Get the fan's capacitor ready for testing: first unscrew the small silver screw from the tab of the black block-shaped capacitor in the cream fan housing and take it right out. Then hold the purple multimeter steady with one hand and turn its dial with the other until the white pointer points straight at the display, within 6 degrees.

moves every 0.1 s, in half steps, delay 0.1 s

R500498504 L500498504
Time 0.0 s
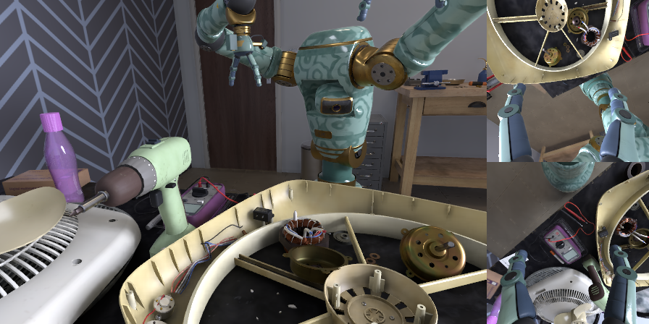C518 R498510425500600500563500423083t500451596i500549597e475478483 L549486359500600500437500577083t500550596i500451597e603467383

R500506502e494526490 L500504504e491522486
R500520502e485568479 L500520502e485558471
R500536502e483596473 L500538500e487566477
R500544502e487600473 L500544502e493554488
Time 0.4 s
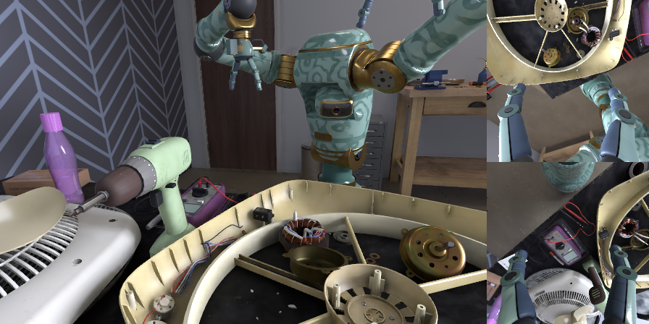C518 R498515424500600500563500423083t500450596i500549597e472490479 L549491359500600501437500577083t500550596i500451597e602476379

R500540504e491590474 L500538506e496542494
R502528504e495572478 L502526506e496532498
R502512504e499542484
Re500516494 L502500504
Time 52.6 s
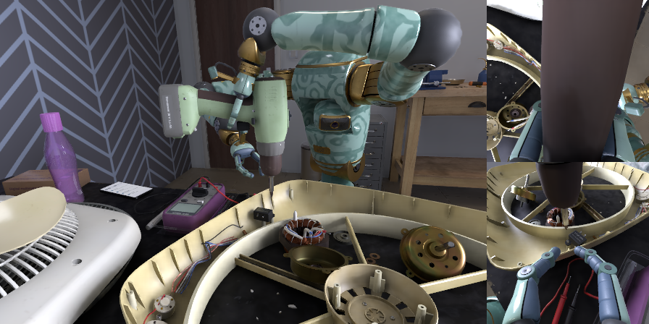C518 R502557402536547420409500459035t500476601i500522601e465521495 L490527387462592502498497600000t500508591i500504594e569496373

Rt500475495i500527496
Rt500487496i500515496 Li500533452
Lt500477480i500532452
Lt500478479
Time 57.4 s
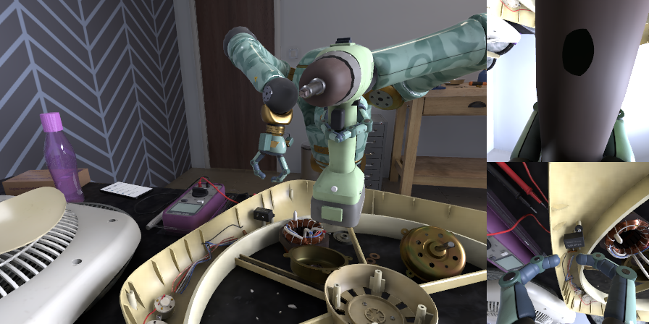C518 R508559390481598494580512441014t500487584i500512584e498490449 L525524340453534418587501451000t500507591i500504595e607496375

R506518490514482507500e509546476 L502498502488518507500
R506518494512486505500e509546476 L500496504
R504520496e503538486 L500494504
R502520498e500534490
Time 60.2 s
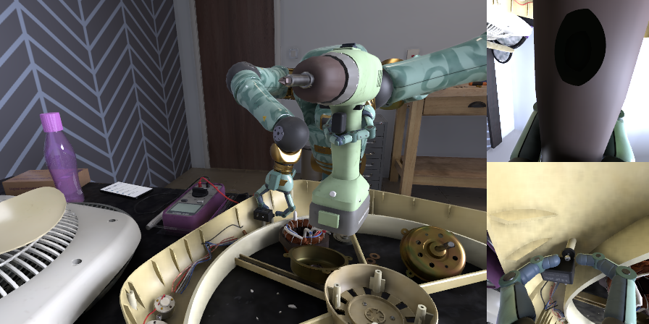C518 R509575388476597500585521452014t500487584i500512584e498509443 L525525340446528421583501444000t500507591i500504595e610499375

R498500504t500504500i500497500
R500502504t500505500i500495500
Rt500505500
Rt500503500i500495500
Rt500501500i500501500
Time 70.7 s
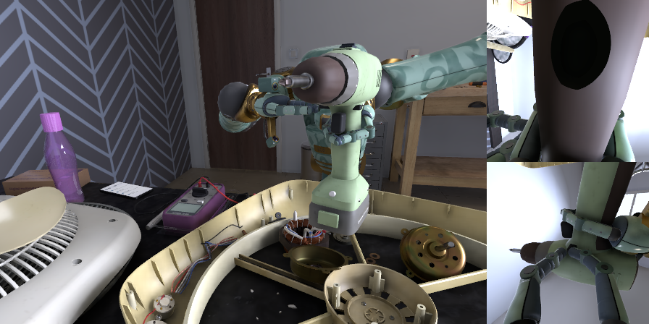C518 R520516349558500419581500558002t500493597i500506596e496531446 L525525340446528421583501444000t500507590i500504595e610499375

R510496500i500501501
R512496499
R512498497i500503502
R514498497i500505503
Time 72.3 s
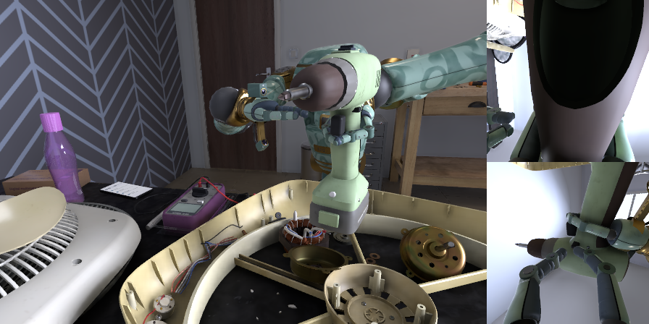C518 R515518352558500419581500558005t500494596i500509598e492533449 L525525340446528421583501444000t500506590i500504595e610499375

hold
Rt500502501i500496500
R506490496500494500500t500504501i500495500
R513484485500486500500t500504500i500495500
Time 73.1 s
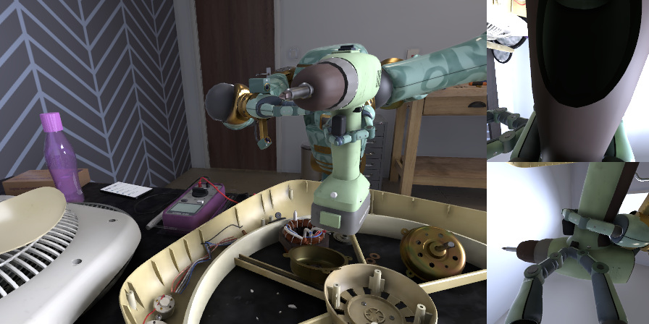C518 R519516348568500426574500568000t500498596i500503597e501526442 L525525340446527421583501444000t500506590i500504595e610499375

R512498501t500502499i500493497
R512498501t500502499i500494497
R514498501t500503498
R516498501i500496498 Lt500477481
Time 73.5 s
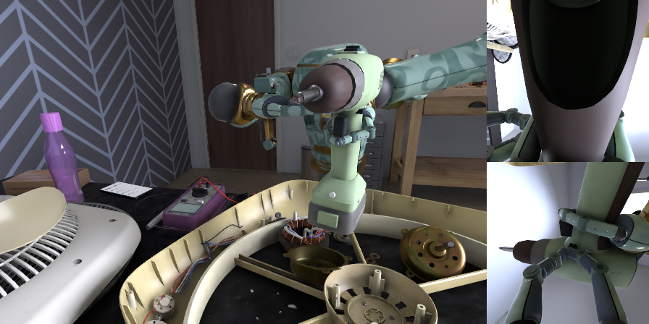C518 R520516346568500426574500568000t500495597i500502596e503525440 L525525340446528421583501444000t500507591i500504595e610499375

R516498499
R514496499t500504497
R516496501i500497499
R516498501e512480489 Li500533450
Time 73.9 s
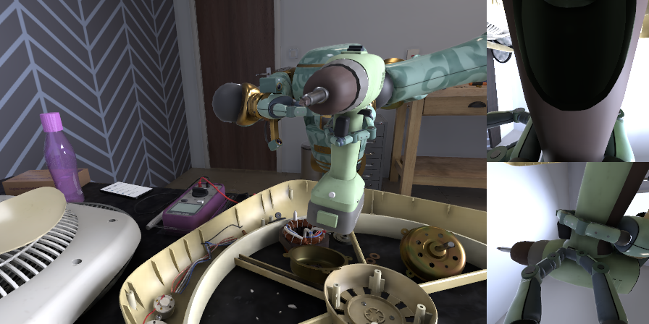C518 R522516345568500426574500568000t500494596i500501595e506523439 L525525340446528421583501444000t500507591i500505595e610499375

R512498503t500509496i500493497 Lt500478484i500532446
hold
Rt500511496i500493497
Rt500510496i500494498 Lt500478483
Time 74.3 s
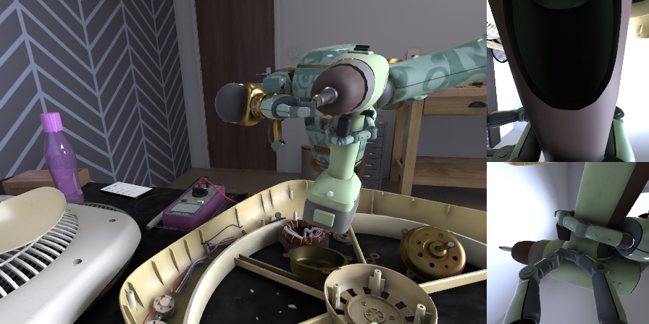C518 R523516344568500426574500568000t500494596i500499594e505521439 L525525340446528421583502444000t500507591i500505595e611499375

hold
R499496514498502500500t500507497i500497499
R485496527498504500500t500500499i500505502
R472496535500508500500t500494500i500511503
R464498540500510500500i500510501
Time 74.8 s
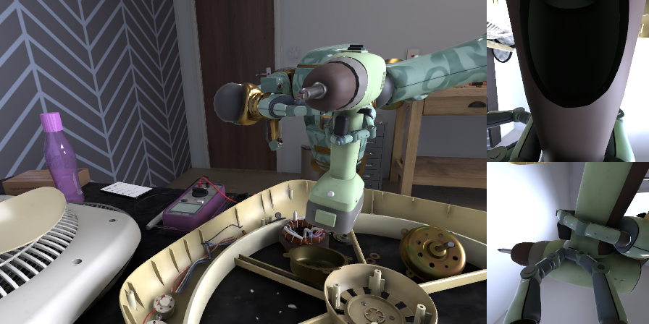C518 R520516347566500425575500566000t500494596i500503596e498526444 L525525340446527421583501444000t500507591i500505595e610499375

R466498538500510500500i500508501
R471498531500508500500
R483498521t500499500
R495498512500502500500 Lt500478483
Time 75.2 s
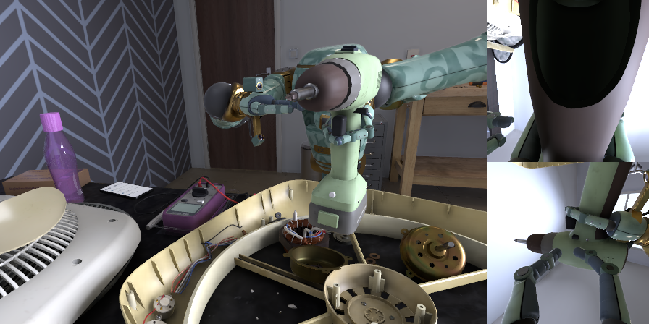C518 R513516353561500421579500561013t500488596i500512597e490529450 L525525340446527421583501444000t500507591i500505595e610499375

hold
hold
R480498537512502507500
R459500570525504515500
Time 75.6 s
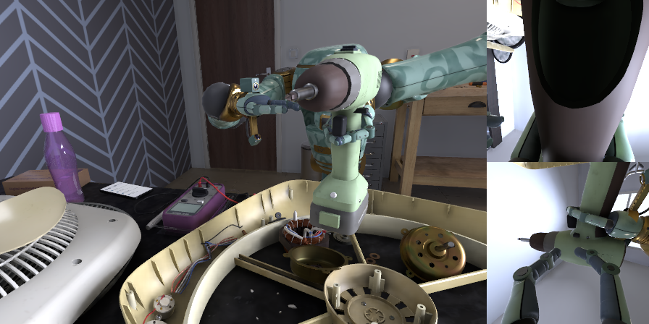C518 R512516354560501420580499560014t500488596i500512597e486528453 L525525340446527421583501444000t500507591i500505595e610499375

R452502586531506517500e429448573
R452502586533506519500e441438573
R452502586535506518500e457446568
R452504586535506518500e467452568 L500494504
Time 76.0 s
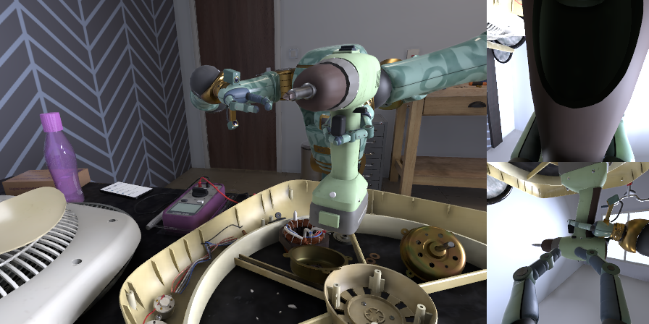C518 R501518372555528421583497556014t500488596i500512597e472516471 L525525340446527421583501444000t500507591i500505595e610499375

R450504586533506519500e475456565 L484494509500496498500
R452506584533504517500e483460559 L464496512500494498500e443478489
R454508586533504517500e488464555 L445496516500492498500
R456510586533506519500e490472554 L433500521502488498500
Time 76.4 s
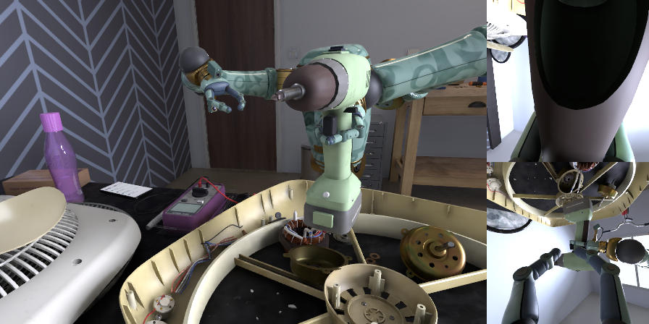C518 R490520391546554430586494551014t500488596i500512597e467507485 L519525341448527419584500446000t500507591i500505595e600495373

R460512588533506519500e494476552 L425498523500486500500
R462516590533506519500e498474546 L423500523500486500500
R464516588535506518500 L425500523500488498500
R464516588535504516500 L425498523500488498500
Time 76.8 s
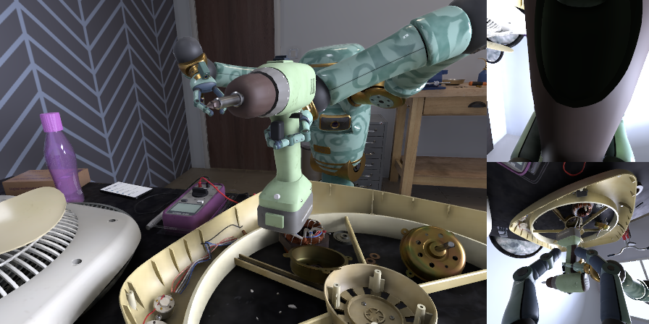C518 R480524410533576445589494545014t500488596i500512597e467501498 L503527345457527414589500455000t500507591i500505595e576490374

R464516588533504517500 L425498521500486500500
R462518588533506519500e504488540 L425500521500486498500
R462518586533506519500e506486536 L425498523500488498500
R464518586533506519500 L425498523500488500500
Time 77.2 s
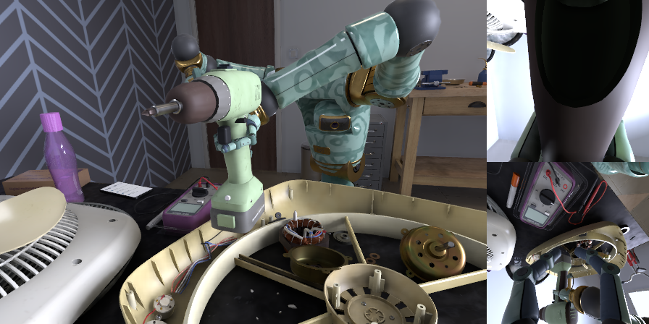C518 R471528429520592465591495540014t500488596i500512597e468498508 L485528349466526410593499464000t500507591i500505595e556491381

R464518586533506519500 L427500521500488500500
R464516586533506519500 L427498519500492498500
R466516582533504517500 L427500519
R471516573529504515500 L433506519
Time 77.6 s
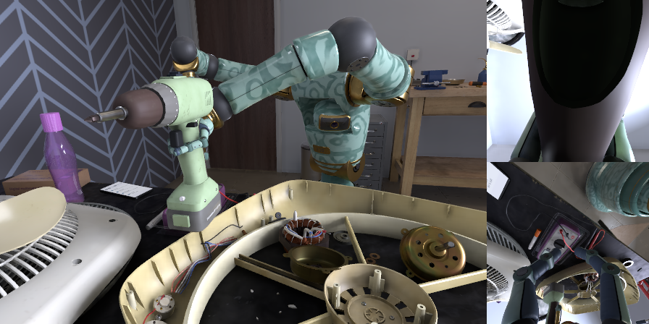C518 R462532448506599489594498535014t500488596i500512597e469499516 L468529354472525407596498471000t500507591i500505595e538498391

R484508545518502509500 L455530514
L476550507
L494558500
R504498498 L504552500
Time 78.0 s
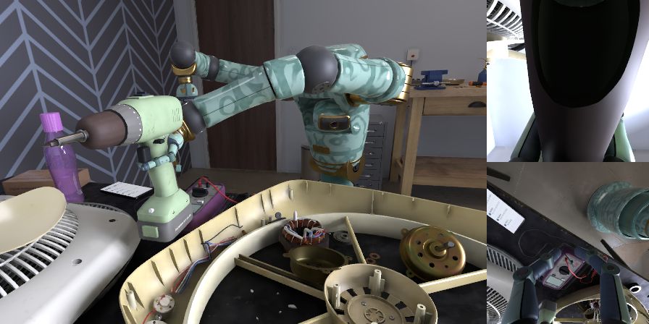C518 R459534456501600500594499534014t500488596i500512597e469500518 L458539356472525407596498471000t500507591i500505595e531508397

L506542502
L506530502
L506520502
L506514500
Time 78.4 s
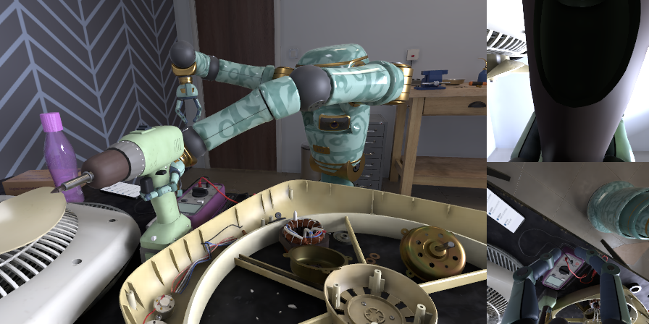C518 R459534456501600500594499534014t500488596i500512597e469500518 L458549356472525407596498471000t500507591i500505595e529514399

L504508502
L506506502
hold
hold
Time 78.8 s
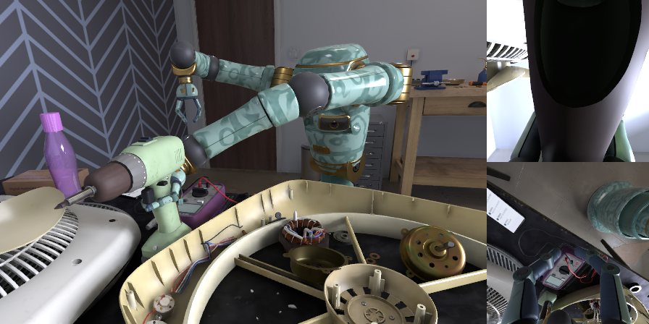C518 R459534456501600500594499534014t500488596i500512597e469500518 L458552356472525407596498471000t500507591i500505595e529516399

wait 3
R504498500
R506498498 L508492500
hold
L508492500
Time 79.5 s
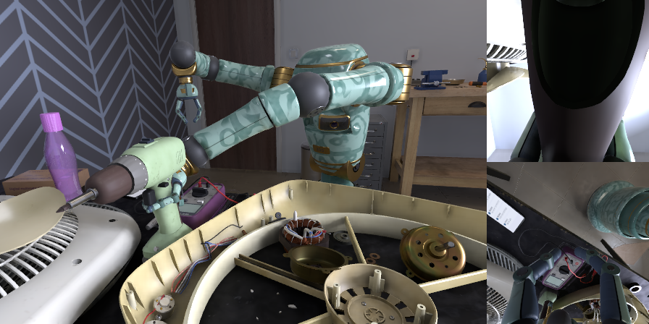C518 R459534456501600500594499534014t500488596i500512597e469500518 L459552356472525407596498471000t500507591i500505595e529516399

hold
hold
L504500502500500502500t500483489i500530465
L504502502t500495497i500512492
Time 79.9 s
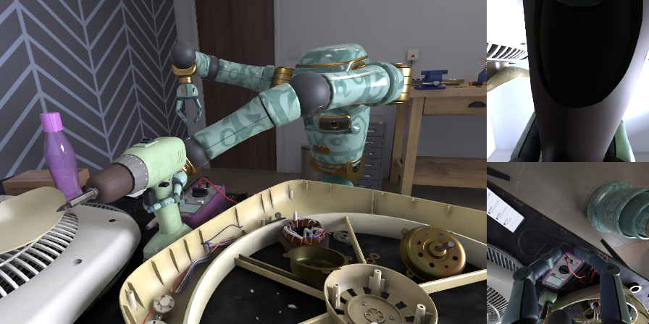C518 R459534456501600500594499534014t500488596i500512597e469500518 L459552355472524407596499471000t500507591i500505595e529516399

L504504504t500501500i500499500
L504504504t500503501i500497500
L504506504t500505501i500494499
L504506502t500523504i500472499
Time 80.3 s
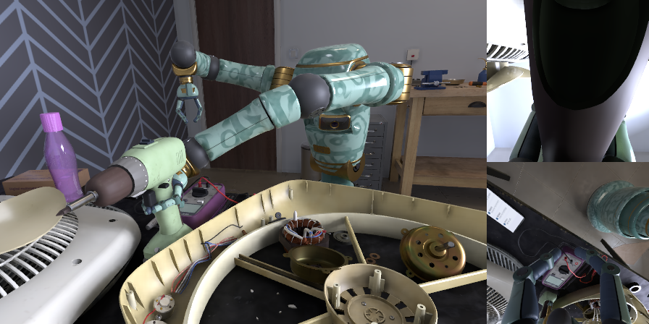C518 R459534456501600500594499534014t500488596i500512597e469500518 L459553355472524407596499471000t500510592i500501596e529517399

Lt500540503i500462501
L504502500t500545498i500464501
L506502500t500529496
Lt500507499i500489499
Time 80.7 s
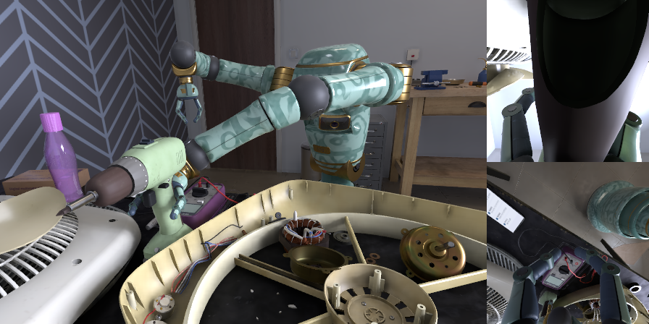C518 R459534456501600500594499534014t500488596i500512597e469500518 L459554356472525407596499471080t500555593i500464597e529517399

L504500500t500494503
Lt500490504
Lt500490502
hold
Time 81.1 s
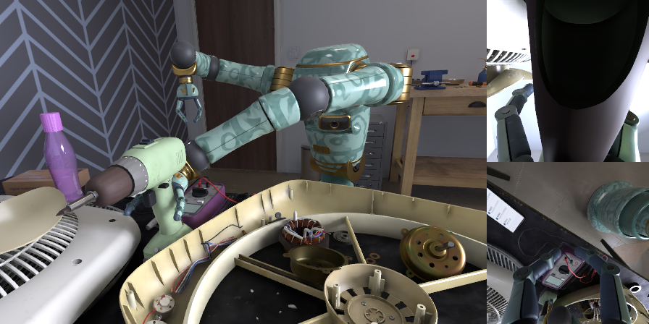C518 R459534456501600500594499534014t500488596i500512597e469500518 L459554356472525407596499471076t500547597i500460597e529518399

hold
hold
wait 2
L511496516
L516496535
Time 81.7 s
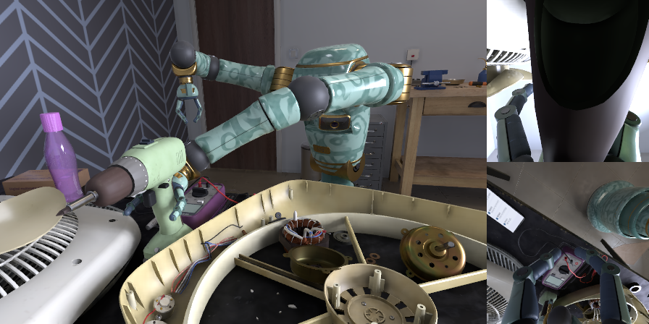C518 R459534456501600500594499534014t500488596i500512597e469500518 L459554357472525407596499471072t500543597i500460597e529517399

L520494553t500498500
L523494565
L523496567
L521496561
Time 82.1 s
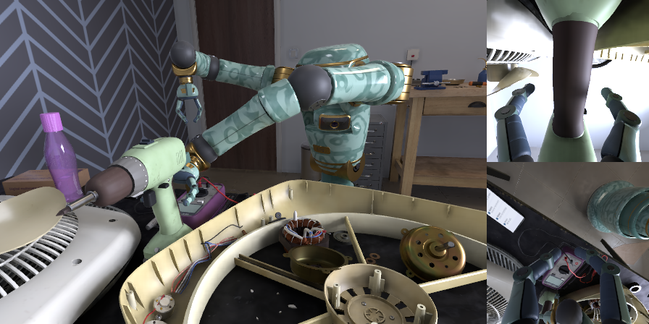C518 R459534456501600500594499534014t500488596i500512597e469500518 L463554370472525407596499471070t500541597i500460597e530512398

L518496551
L516496537
L509498520
L504498506
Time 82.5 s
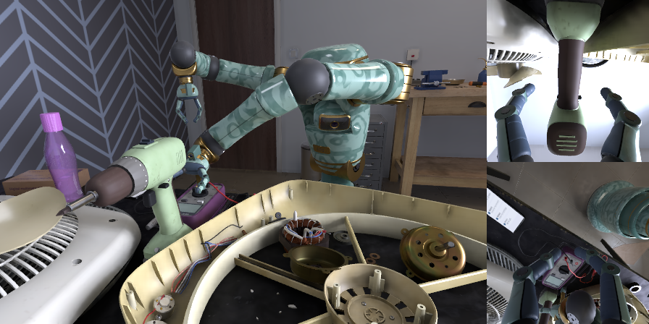C518 R459534456501600500594499534014t500488596i500512597e469500518 L466553378472525407596499471070t500541597i500460597e529510400

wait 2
R504498500
hold
L502500498
hold
L502498500
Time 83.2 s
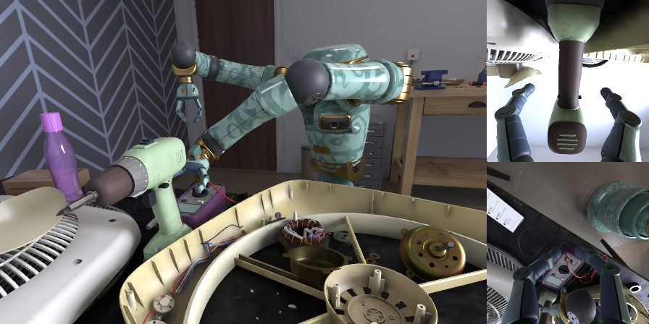C518 R459534456501600500594499534014t500488596i500512597e469500518 L465554378472525407596499471070t500541597i500460597e529510400

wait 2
L514488505516494501500t500495500i500506500
L527476513530486503500t500489500i500511500
L531472515534484504500
L531474515534484504500t500491500i500515500
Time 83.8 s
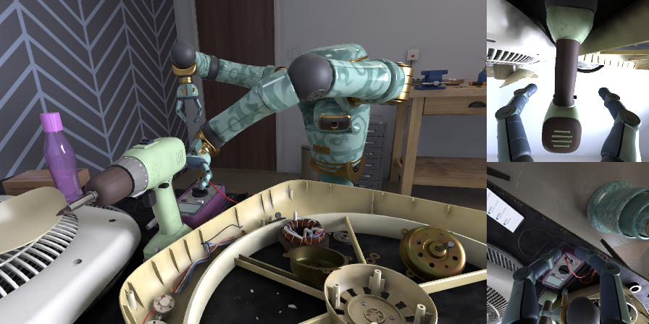C518 R459534456501600500594499534014t500488596i500512597e469500518 L469551380478538410597504478056t500534597i500467597e532505397

L531474513534486504500t500503500i500503500
L533476511536486504500t500503500
L536480508536484504500t500502500
L538484506534484504500t500497500
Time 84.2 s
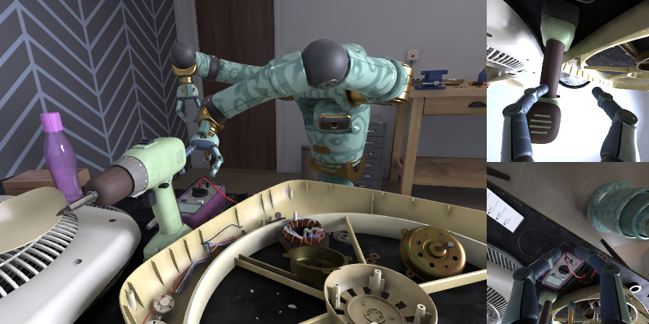C518 R459534456501600500594499534014t500488596i500512597e469500518 L475546383486560422599512491049t500533597i500473597e538501391

L540490502534486504500t500485498i500521495
L540496498534486504500t500497500i500499500
L540500494534484504500
L540502492534484504500
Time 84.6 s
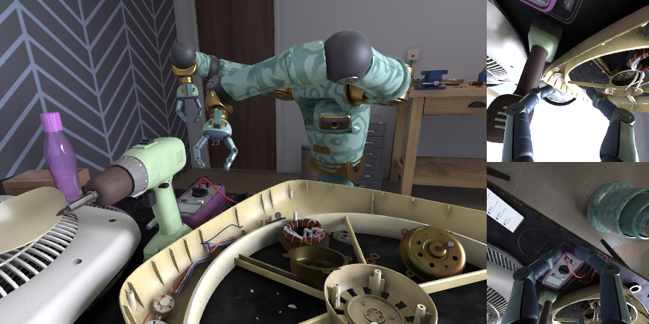C518 R459534456501600500594499534014t500488596i500512597e469500518 L484545384491578439599515506034t500525596i500480596e546500384

L540504490534486504500t500503500
L540506490536486504500i500498500
L540508490536484504500
L540508490534484502500
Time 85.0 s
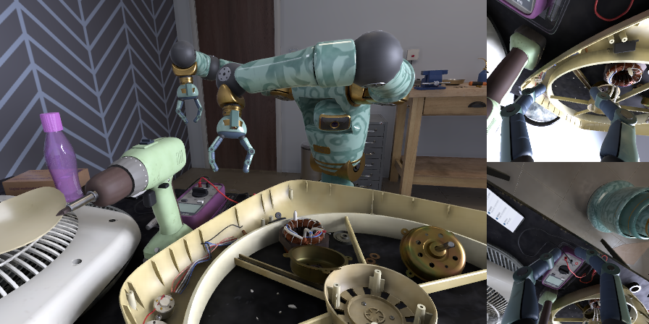C518 R459534456501600500594499534014t500488596i500512597e469500518 L492547382494592461597515521047t500529597i500471597e555503377

L540506490534486502500
L540506492534486504500
L540508492534484504500
L538510490534484504500
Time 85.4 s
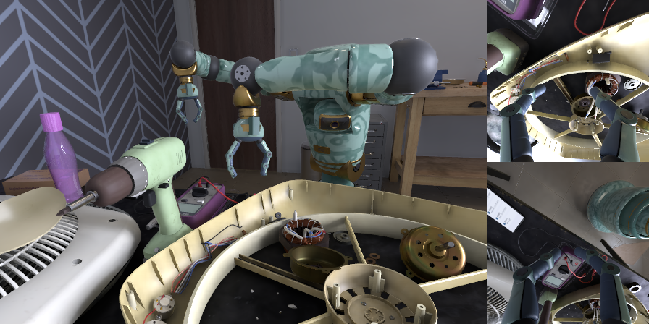C518 R459534456501600500594499534014t500488596i500512597e469500518 L500549380495599486593510536047t500529597i500471597e566507372

L536514492534486504500
L536520494534486504500
L532526499532486505500
L528534501530488503500
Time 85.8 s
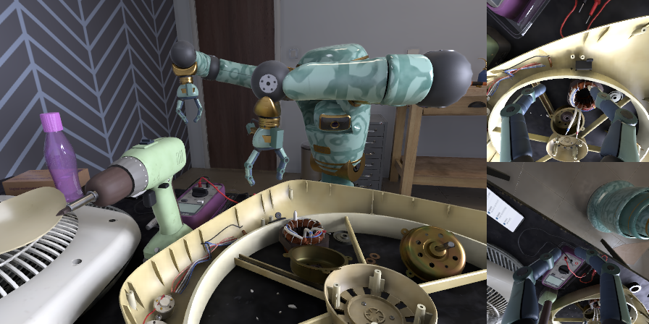C518 R459534456501600500594499534014t500488596i500512597e469500518 L508553379492599512588502548047t500529597i500471597e576512369

L524546507518492501500
L521556511
L515550511
L510536510
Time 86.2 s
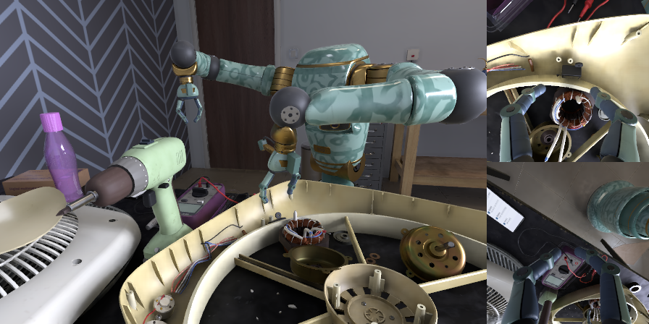C518 R459534456501600500594499534014t500488596i500512597e469500518 L512563381490597522585497552047t500529597i500471597e580518368

L508520506
hold
hold
hold
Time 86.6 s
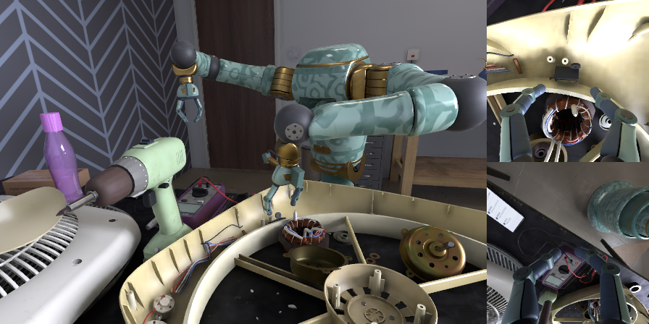C518 R459534456501600500594499534014t500488596i500512597e469500518 L513567382490597522585497552047t500529597i500471597e581519368

hold
hold
L498498502
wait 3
L500510506
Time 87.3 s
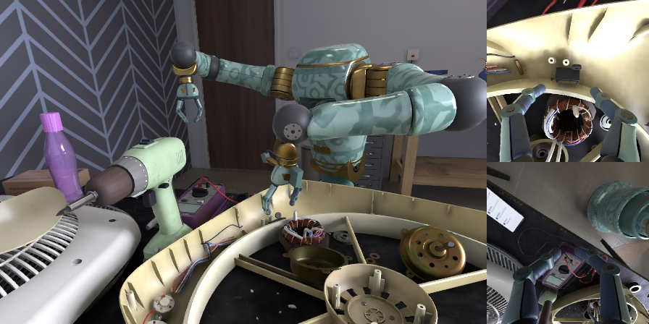C518 R459534456501600500594499534014t500488596i500512597e469500518 L513567382490597522585497552047t500529597i500471597e580519368

L498522510
L496528510
L498528508
L500524506500502502500
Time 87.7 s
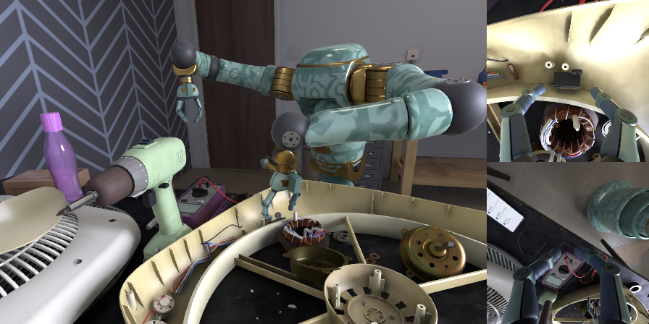C518 R459534456501600500594499534014t500488596i500512597e469500518 L512572383490597522585497552047t500529597i500471597e579522369

L500520506
L500516504
L500512504
L500506502
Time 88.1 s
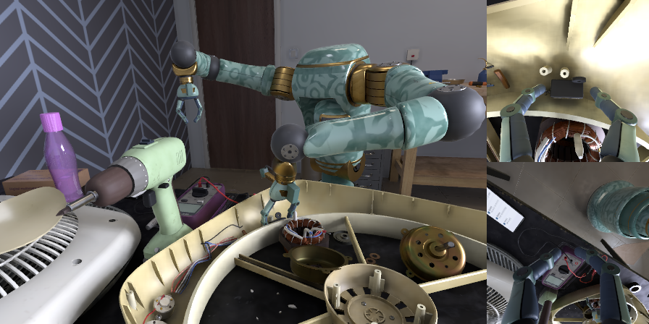C518 R459534456501600500594499534014t500488596i500512597e469500518 L512577384489597522586498551047t500529597i500471597e579524369

hold
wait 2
Lt500495500i500505500
hold
Lt500495500
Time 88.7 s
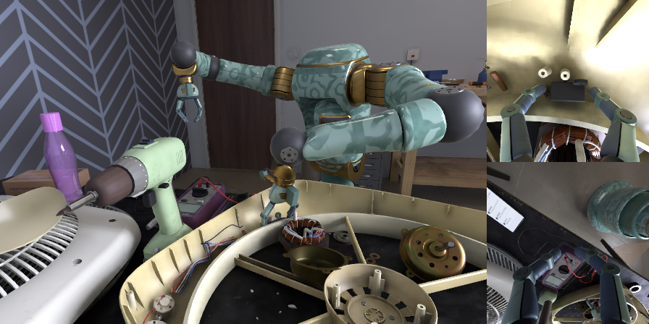C518 R459534456501600500594499534014t500488596i500512597e469500518 L512577384489597522586498551041t500526597i500474597e578524369

Lt500495500i500505500
Lt500495500i500505500
Lt500495500i500505500
Lt500494500i500505500
Lt500496499i500505499
Lt500493498i500512497
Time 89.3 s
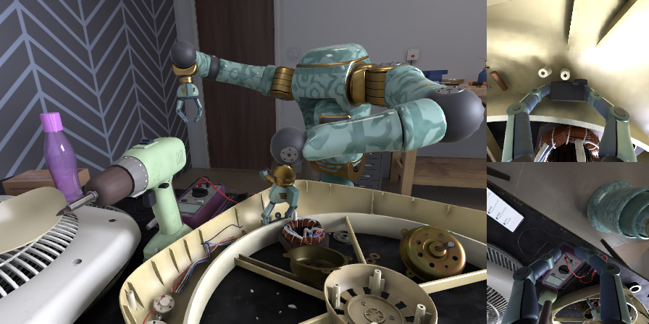C518 R459534456501600500594499534014t500488596i500512597e469500518 L512577384489597522586498551031t500520597i500478597e578524369

Lt500489496i500518494
Lt500488496i500518494
Lt500487496i500519494
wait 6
L502484502
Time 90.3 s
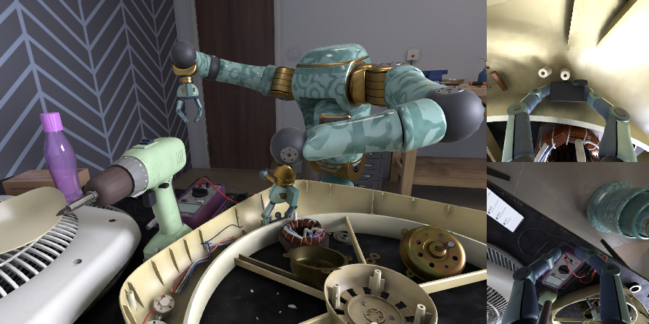C518 R459534456501600500594499534014t500488596i500512597e469500518 L512577384489597522586498551029t500520596i500480597e578524369

L502466502
L504448500
L504434500
L502426508496498498500
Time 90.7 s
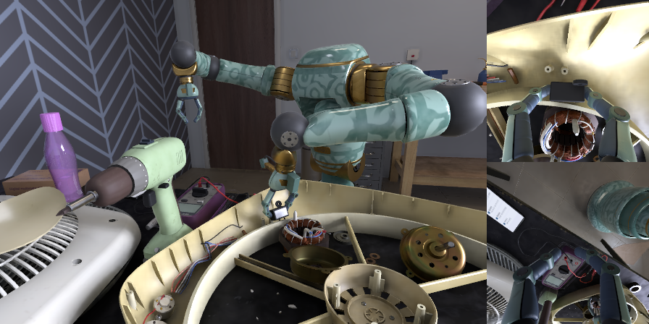C518 R459534456501600500594499534014t500488596i500512597e469500518 L512567384489597522586498551029t500520596i500480597e580520368

L503426518492496492500
L506446540483494487500e474462503
Re502492500 L509472558477490481500
L509488562473488479500
